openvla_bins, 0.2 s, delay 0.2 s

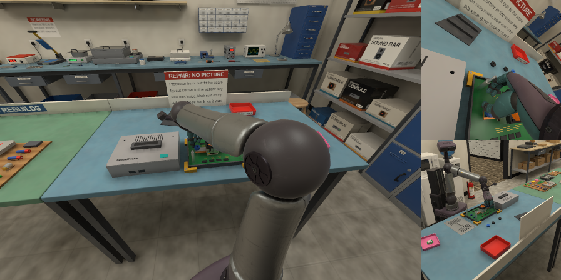R -66 12 700, 0 79 61, 29 -58 76, 22, tips 20 31 124, 24 67 125, 6 67 125, -10 40 66, -21 39 59. Base. Head -24 37. Camera 1341, 0 -80 -60

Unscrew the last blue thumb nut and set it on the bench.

128 129 126 127 126 127 80 127 127 128 128 128 128 128 128 128 128 128 128 128 128 128 128 128 128 128 128
